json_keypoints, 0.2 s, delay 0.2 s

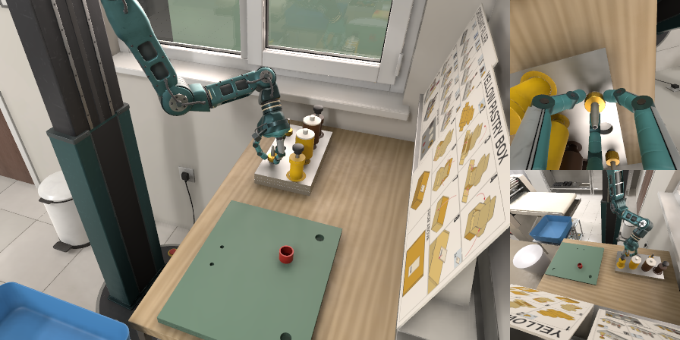R 388 226 69, -1 0 -100, -78 63 0, 33, tips 0 -26 152, 21 12 152, -22 13 152. Base. Camera 793 -719 810, -35 71 -61, 90 44 -1
{"arm": {"points": [388.9, 226.4, 189.2, 408.9, 209.7, 69.1, 367.6, 242.9, 69.3], "thumb": [0.0, -25.6, 151.9], "index": [20.5, 11.9, 152.0], "middle": [-21.7, 12.5, 152.0]}, "base": [0.0, 0.0, 0.000]}

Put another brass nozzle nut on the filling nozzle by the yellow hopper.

{"arm": {"points": [387.6, 225.9, 189.1, 413.5, 229.6, 69.0, 361.0, 223.6, 69.1], "thumb": [0.0, -24.9, 151.9], "index": [20.4, 11.8, 151.3], "middle": [-21.8, 13.0, 151.9]}}
